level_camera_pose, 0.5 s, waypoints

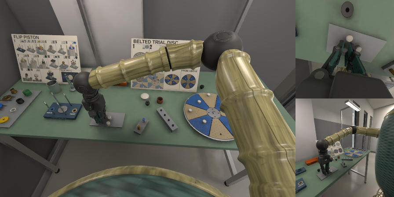R -240 571 403, 0 100 0, 100 0 -9, 14. Base. Head 17 47. Camera 603, 0 73 69, 100 0 0
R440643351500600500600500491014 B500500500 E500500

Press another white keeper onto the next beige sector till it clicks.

R449633350500600500600500491000
